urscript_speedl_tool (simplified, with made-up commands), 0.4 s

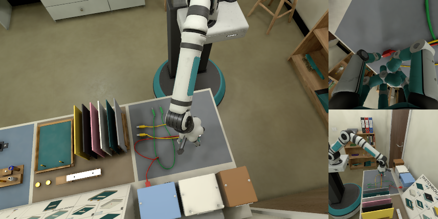R 110 873 267, 35 93 7, -20 0 98, 20, tips 0 -22 147, 26 -8 108, 9 13 147, -9 13 147, 20 6 93. Base. Camera 927, -3 91 40, 100 4 0

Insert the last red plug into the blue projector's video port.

speedl(in_tool([-0.011, -0.002, 0.083, 0.03, 0.00, 0.03]), a=5)
rq_move(222)
set_thumb([0.000, 0.000, 0.000])
set_index([0.000, 0.000, 0.000])
set_middle([0.000, 0.000, 0.000])
set_ring([0.000, 0.000, 0.000])
set_little([0.000, 0.000, 0.000])
set_base([0.000, 0.000, 0.000])
